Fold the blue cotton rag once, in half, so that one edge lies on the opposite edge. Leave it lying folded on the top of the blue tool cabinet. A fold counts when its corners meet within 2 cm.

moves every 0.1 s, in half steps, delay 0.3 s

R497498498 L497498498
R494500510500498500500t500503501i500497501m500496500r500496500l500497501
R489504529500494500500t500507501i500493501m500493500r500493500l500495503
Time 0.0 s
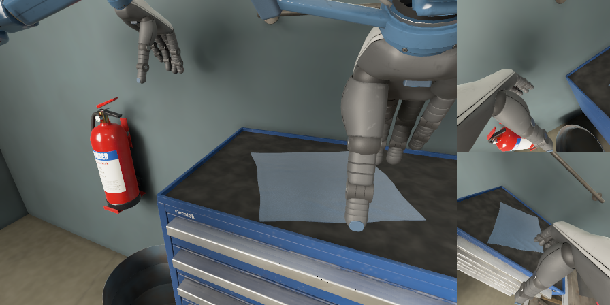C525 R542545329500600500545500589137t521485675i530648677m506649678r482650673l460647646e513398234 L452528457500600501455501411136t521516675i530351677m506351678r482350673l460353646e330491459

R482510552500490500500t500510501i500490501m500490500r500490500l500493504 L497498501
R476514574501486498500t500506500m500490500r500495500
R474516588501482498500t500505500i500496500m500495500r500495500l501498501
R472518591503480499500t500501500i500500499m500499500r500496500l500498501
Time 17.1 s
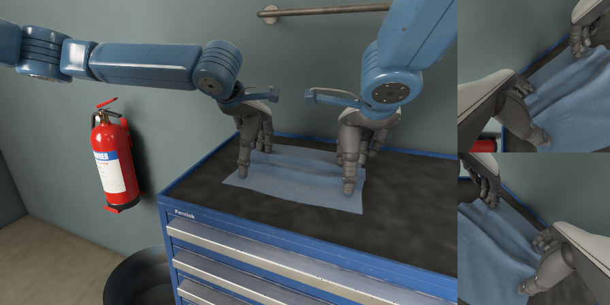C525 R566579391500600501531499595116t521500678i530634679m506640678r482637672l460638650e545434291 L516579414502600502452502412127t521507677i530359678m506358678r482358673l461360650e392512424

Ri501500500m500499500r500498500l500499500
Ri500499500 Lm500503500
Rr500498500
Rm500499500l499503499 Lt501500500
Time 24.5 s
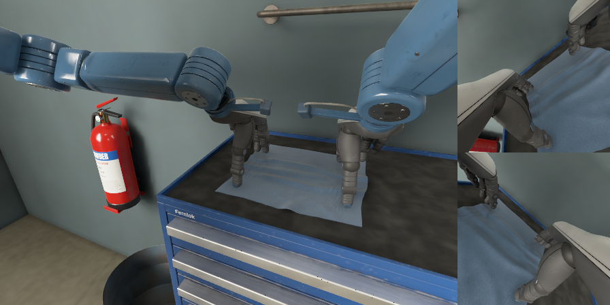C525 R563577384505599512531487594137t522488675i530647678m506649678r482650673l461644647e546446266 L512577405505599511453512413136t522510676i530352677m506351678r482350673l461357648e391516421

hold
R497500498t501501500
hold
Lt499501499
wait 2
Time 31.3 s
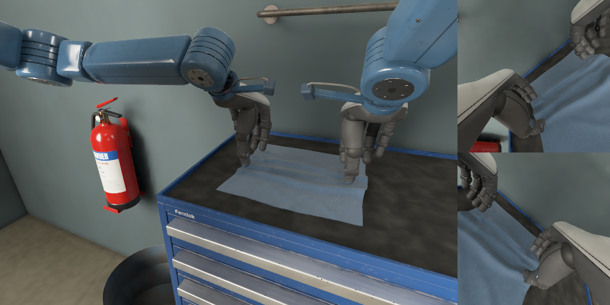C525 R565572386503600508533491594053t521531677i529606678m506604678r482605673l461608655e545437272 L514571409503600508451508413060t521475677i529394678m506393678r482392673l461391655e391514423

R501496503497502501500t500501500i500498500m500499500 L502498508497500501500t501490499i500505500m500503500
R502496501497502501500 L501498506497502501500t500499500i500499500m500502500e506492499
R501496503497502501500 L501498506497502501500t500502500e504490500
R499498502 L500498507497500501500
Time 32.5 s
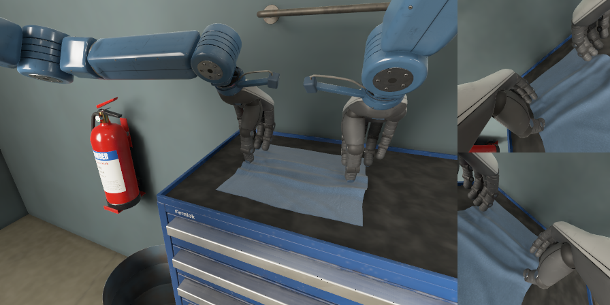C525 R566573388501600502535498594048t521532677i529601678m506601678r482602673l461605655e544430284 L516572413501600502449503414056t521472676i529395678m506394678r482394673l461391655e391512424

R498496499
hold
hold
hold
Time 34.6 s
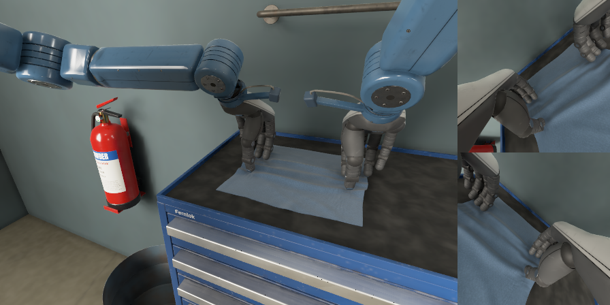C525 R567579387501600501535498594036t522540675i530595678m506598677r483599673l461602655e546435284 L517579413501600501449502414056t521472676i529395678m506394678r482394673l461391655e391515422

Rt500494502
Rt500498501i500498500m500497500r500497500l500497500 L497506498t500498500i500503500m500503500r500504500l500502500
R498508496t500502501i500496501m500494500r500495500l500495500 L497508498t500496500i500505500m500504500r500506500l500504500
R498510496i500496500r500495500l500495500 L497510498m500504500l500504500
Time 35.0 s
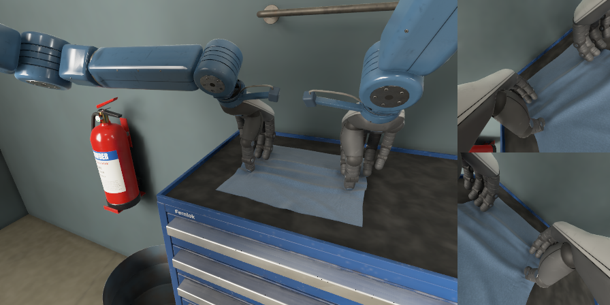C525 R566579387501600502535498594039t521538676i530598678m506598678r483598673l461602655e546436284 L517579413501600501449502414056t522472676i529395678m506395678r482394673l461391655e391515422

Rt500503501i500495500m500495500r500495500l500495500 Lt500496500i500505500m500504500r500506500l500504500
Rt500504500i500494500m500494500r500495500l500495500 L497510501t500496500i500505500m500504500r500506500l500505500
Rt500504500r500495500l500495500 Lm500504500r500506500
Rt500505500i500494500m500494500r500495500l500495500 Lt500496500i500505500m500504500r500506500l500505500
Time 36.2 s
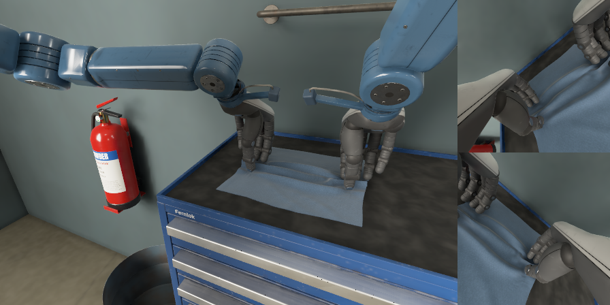C525 R566579387500600500535500594014t521543677i530579678m506578678r483581673l461584655e546434287 L517579412501600501449501414036t521466677i530410678m506409678r482415673l461407655e391515421

Rt501504500m500498500r500494500l500495500 Lt500492499i500505500m500504500r500506500l500506500
Rt502517496i500493497m500497498r500495500l500494500 Li500504500m500504500l500506500
Rt503533490i499486494m500494496 Lt500495500i500504500m500504500r500505500l500506500
Rt505542483i498481491m501490495 Lt500495500i500504500m500504500r500505500l500506500
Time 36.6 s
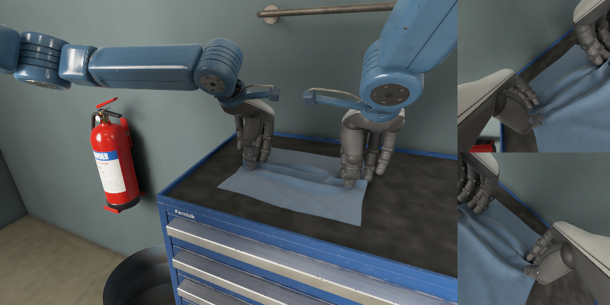C525 R566579387500600501535499594008t521543677i530573679m506571678r482574673l461578655e546435286 L517579413501600501449501414024t521460676i530416678m506414678r482423672l461413655e391515421

Lt500495500i500504500m500504500l500506500
Lt500494500i500505500m500504500l500506500
Rt504535485m500492496 Lt501493500i500505500m500504500l500505500
Ri495481492m500491496 Lt501492500i500505500m500504500
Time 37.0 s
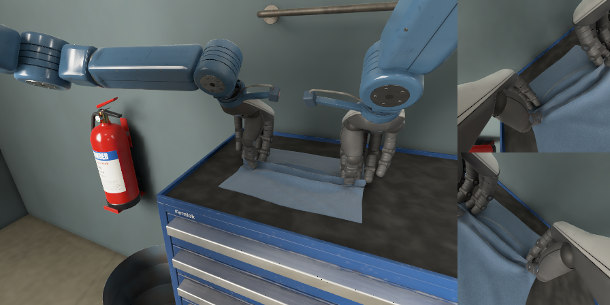C525 R566579387501600501535499594000t522553675i531570677m506568676r482570673l461573655e546435286 L517579413501600501449501414015t521457677i530421678m506419678r482429673l461421655e391515422

Rt504536485 Lt501491499i500505500m500504500
Lt501490499i500505499m500505500
Rt504536485 Lt500490499m500505500
Rt504536484 Lm500505500
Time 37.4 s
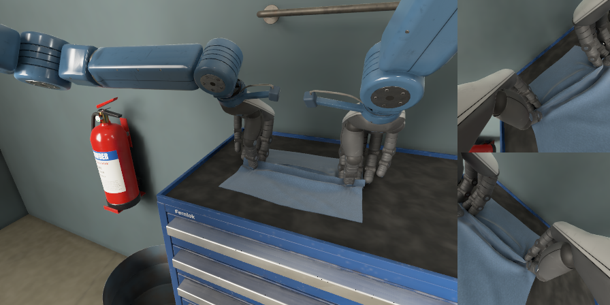C525 R566579387501600502535498594000t522555675i537567677m506568677r482570673l461573655e546436285 L517579412501600500448501414007t521453678i530427678m506424678r482430673l461427655e391515422

Lt501489497i499504499m500501499
Lt503475491i498513495m500505497
Lt505461483i497521491m500508495
Lt506457481i497523490m501509496
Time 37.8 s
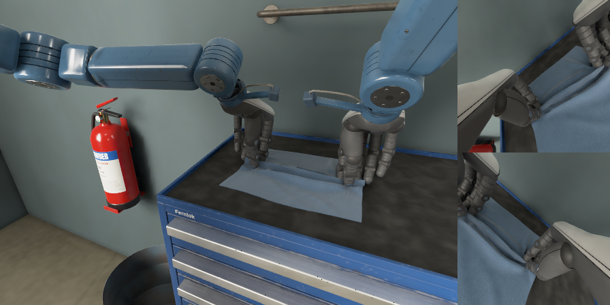C525 R566579387501600501535498594000t522555675i538567677m506568677r482570673l461573655e546436285 L517579412501600500448501414000t521448678i530429678m506430678r482430673l461427655e391515421

hold
Lt506460482
hold
hold
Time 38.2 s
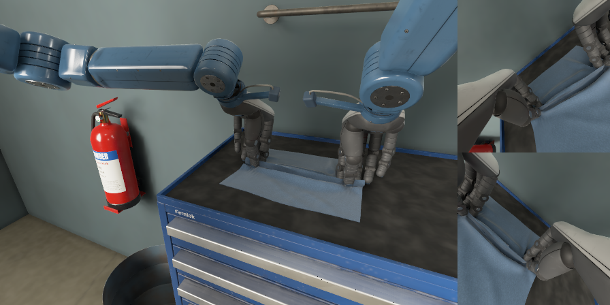C525 R566579387501600501535499594000t522555675i538567677m506568677r482570673l461573655e546436285 L517579412501600501449501414000t521445677i533430678m506431677r482430673l461427655e391515421

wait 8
R498498499 L496500502
R498486499 L496488502
R498476499 L496478502e507484504
R498468496 L496468500
R496466495 L492466498
R496470495 L494470499
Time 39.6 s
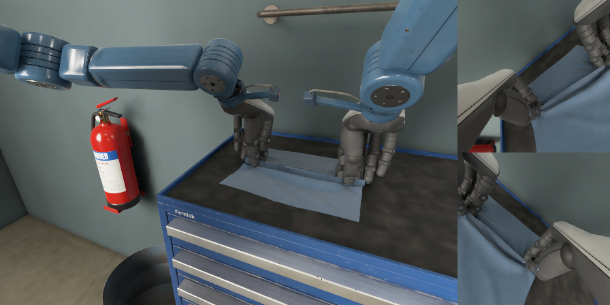C525 R567579387501600501535499594000t522556675i538567677m506568677r482570673l461573655e546435285 L517579413501600501449501414000t521445677i533430678m507430677r482430673l461427655e391515422

R497482498
R498494499 L497494501
L498500499
hold
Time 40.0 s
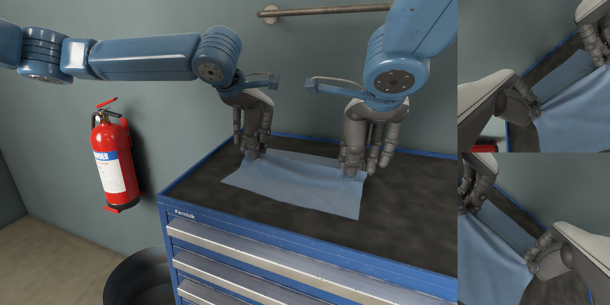C525 R566573387501600502535498594000t522556675i538567677m506568677r482570673l461573655e544430283 L517573413501600501449502414000t521445677i533430678m507430677r482430673l461427655e391512424

hold
hold
hold
hold
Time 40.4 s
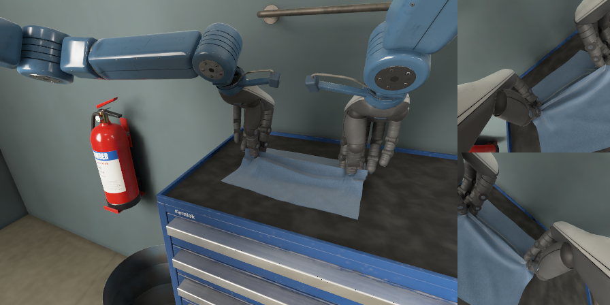C525 R567573387501600502535498594000t522556675i538567677m506568677r482570673l461573655e544429284 L517572413501600501449502414000t521445677i533430678m507430677r482430673l461427655e391512424

L497498498
hold
hold
hold
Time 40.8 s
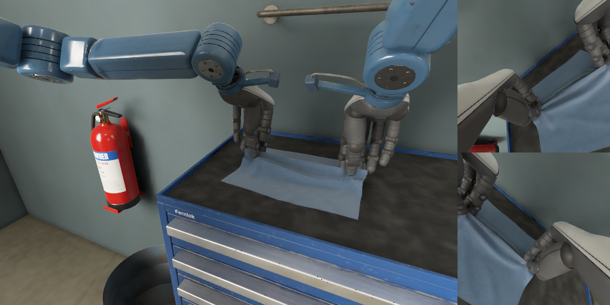C525 R567572387501600502535498594000t522556675i538567677m506568677r482570673l461573655e544429284 L517572413501600501449502414000t521445677i533430678m507430677r482430673l461427655e391512424

R499478502504500498500 L498478503504500498500
R501456506508500495500 L500458507507500497500
R503432511510500495500e492480474 L502434513510500495500
R505420515513500494500e490476475 L502420515513500494500
R509412520514500492500 L505410522516500493500
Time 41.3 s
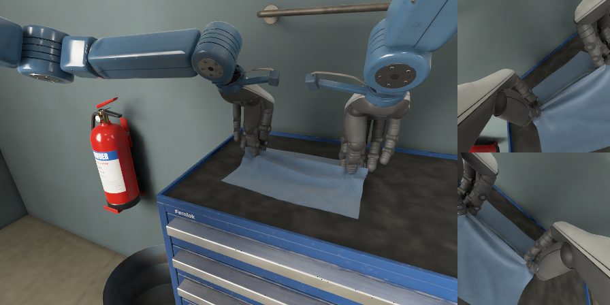C525 R567570387502600503535496593000t522556675i538567677m506568677r482570673l461573655e544429283 L517570413502600503449504414000t521445677i533430678m507430677r482430673l461427655e391511424

R510412522514500492500 L509412524516500493500e514450511
R512414526516500493500 L511416528516500493500e516440512
R512420526514500492500 L510422530516500493500e513424517
R511436521510500495500 L508436526513500494500e511436513
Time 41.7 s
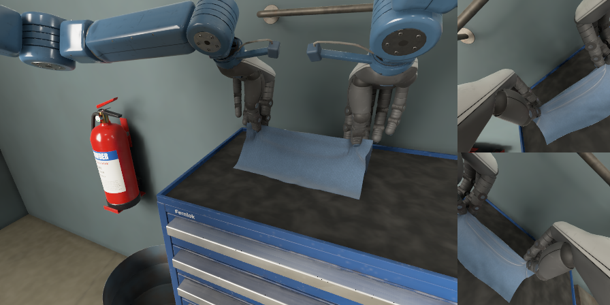C525 R569554392507599513535486593000t522556675i538567677m506568677r482570673l461573655e542425274 L519554418506599512449514415000t521445677i533429678m507430677r482430673l461427655e392505427

R508452517509500496500 L503452518508500495500e507460507
R504474509 L499474509504500498500
hold
hold
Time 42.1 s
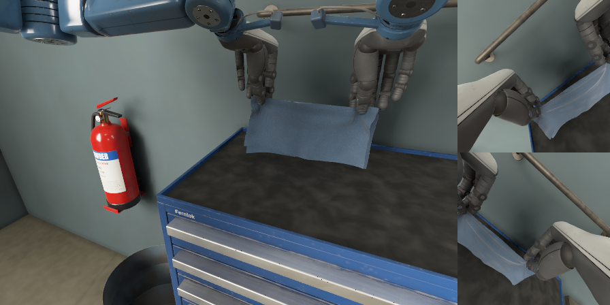C525 R572539397511597522534476591000t522556675i538567677m506568677r482570673l461573655e540422268 L522539424511597522450525417000t521444677i533429678m507430677r482430673l461427655e394491431

hold
hold
hold
hold
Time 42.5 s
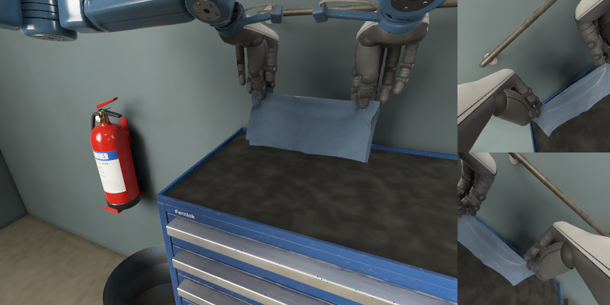C525 R573537398511597523534474590000t522556675i538567677m506568677r482570673l461573655e540422267 L522537425511597523450526417000t521444677i533429678m507430677r482430673l461427655e394489431

hold
hold
hold
hold
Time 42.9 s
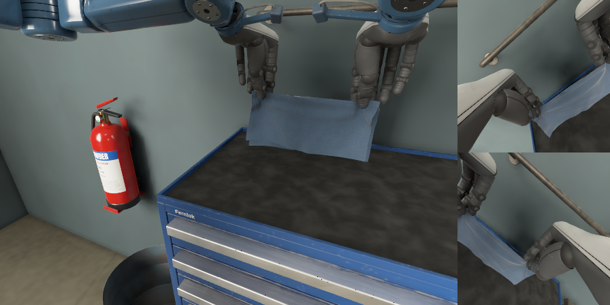C525 R573537398511597524534474590000t522556675i538567677m506568677r482570673l461573655e540422266 L522537425511597523450526417000t521444677i533429678m507430677r482430673l461427655e394489431

hold
hold
hold
hold
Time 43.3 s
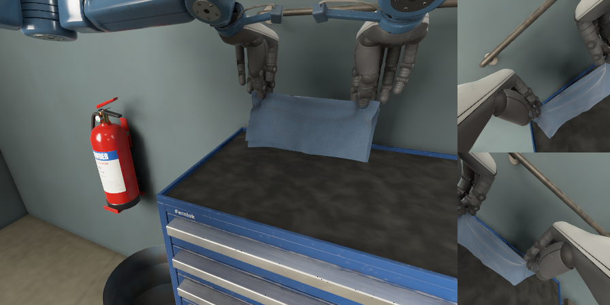C525 R573537398511597524534474590000t522556675i538567677m506568677r482570673l461573655e540422266 L522537425511597523450526417000t521444677i533429678m507430677r482430673l461427655e394489431

hold
hold
hold
hold
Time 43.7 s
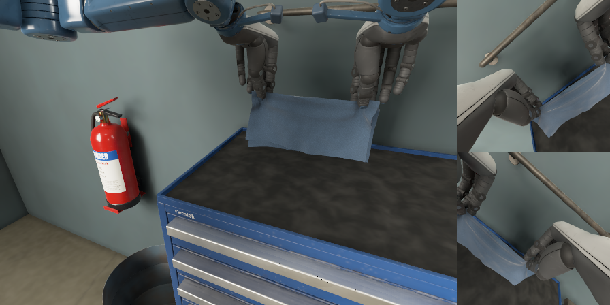C525 R573537398511597524534474590000t522556675i538567677m506568677r482570673l461573655e540422266 L522537425511597523450526417000t521444677i533429678m507430677r482430673l461427655e394489431

hold
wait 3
R491514488 L490514489
R487530476501500498500 L484530476501500498500
R481544462504500498500 L479546466503500499500
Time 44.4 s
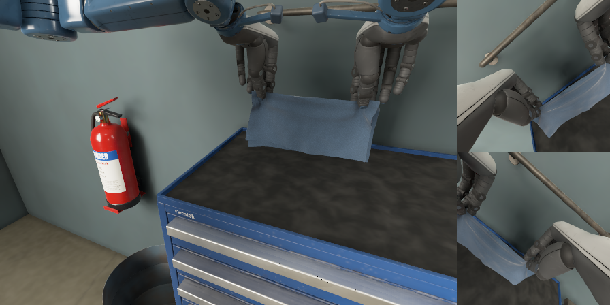C525 R573537398511597524534474590000t522556675i538567677m506568677r482570673l461573655e540422266 L522537425511597523450526417000t521444677i533429678m507430677r482430673l461427655e394489431

R481548455 L478550459504500498500
R478550451504500498500 L476550455504500498500e504530486
R476548450504500498500 L473548453e504526486
R474546451504498498500e498560454 L472546454504500500500e503540480
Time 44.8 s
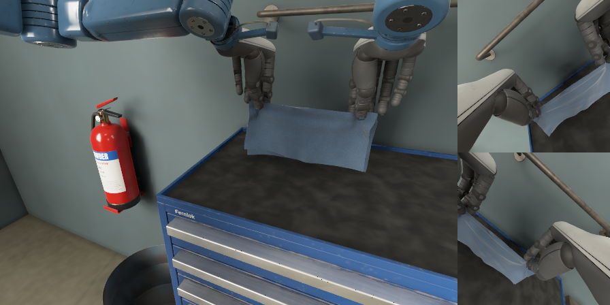C525 R570544394512596525534473590000t522556675i538567677m506568677r482570673l461573655e541430260 L519544420512596524450527418000t521444677i533429678m507430677r482430673l461427655e394493431

R474546451504500498500e495538466 L472546454504500500500e498566473
R474546451e494526475 L473546453503500499500e494576468
R473546448503500499500e495520478 L474548454503500499500e492580463
R474546447e494516480 L474546454504500498500e492576460
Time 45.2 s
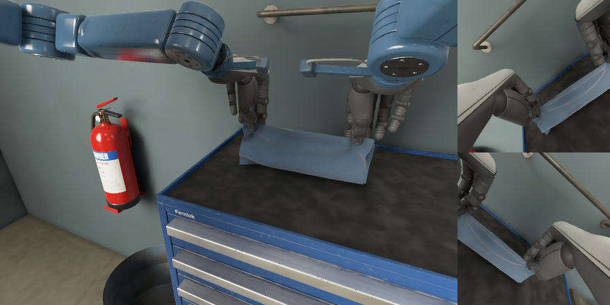C525 R566554384513595528533469589000t522556675i538567677m506568677r482570673l461573655e541445248 L515554410514595527451530419000t521444677i533429678m507430677r482430673l461427655e393500428

R475548445501500498500e494518480 L474546451506500499500e488578458
R476546448502500497500e494520482 L474546451506500499500e489572456
R476544448504500498500 L474546451504500498500e485576451
R476540450504500498500 L473540455504500498500e484572450
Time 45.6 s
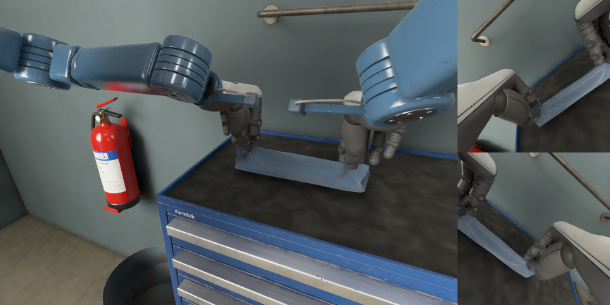C525 R561564375514594530533467588000t522556675i538567677m506568677r482570673l461573655e539448242 L510564401515594529451533419000t521444677i533429678m507430677r482430673l461427655e390515422

R478534451504500498500 L475532457506500499500e484568450
R479524457504500498500 L478522463507500497500e485558451
R483516463 L480516467e488550455
R489506479500500500500 L486508480504500498500e492530471
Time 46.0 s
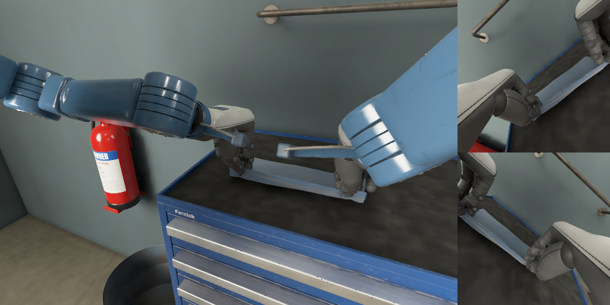C525 R556573365516593534532463587000t522556675i538567677m506568677r482570673l461573655e538451238 L506573391516593532451536420000t521444677i533429678m507430677r482430673l461427655e387531413

R496502491
hold
hold
hold
